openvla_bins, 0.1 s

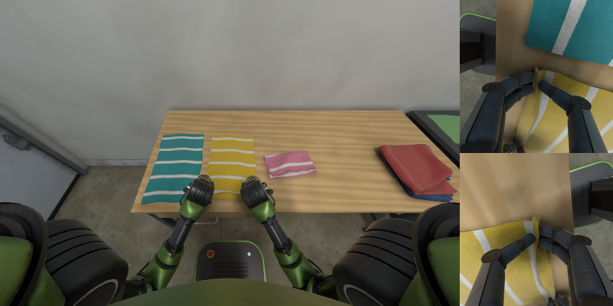R 94 210 732, 0 58 81, -18 80 -57, 4, tips 0 -10 142, 12 12 144, -12 11 144. L -108 206 735, 0 58 81, -14 -80 58, 5, tips 0 11 142, 12 -12 145, -12 -12 145. Base. Head 0 54. Camera 1534, 0 -58 -81

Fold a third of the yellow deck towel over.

128 128 128 128 128 128 0 128 128 128 128 129 128 128 128 128 128 128 128 128 128 128 12 128 129 128 128 128 128 128 128 128 128 128 128 128 128
